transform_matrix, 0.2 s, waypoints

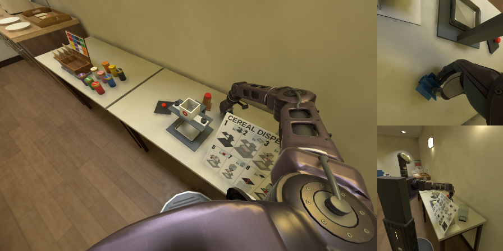R 542 -382 50, 13 -52 -85, 14 85 -50, 15, tips 13 26 105, 20 53 105, 5 53 105, -8 34 55, -18 33 50. Base. Camera 120 -21 644, 54 -14 -83, -25 -97 0
matrix: -0.983 0.136 0.127 0.542 0.051 0.854 -0.518 -0.382 -0.179 -0.503 -0.846 0.050; gripper: 0.015; thumb: 0.013 0.026 0.105; index: 0.020 0.053 0.105; middle: 0.005 0.053 0.105; ring: -0.008 0.034 0.055; little: -0.018 0.033 0.050
base: 0.000 0.000 0.000

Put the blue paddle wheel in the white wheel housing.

matrix: -0.982 0.136 0.128 0.542 0.051 0.853 -0.519 -0.384 -0.180 -0.503 -0.845 0.047; gripper: 0.014; thumb: 0.013 0.025 0.105; index: 0.020 0.053 0.106; middle: 0.006 0.053 0.106
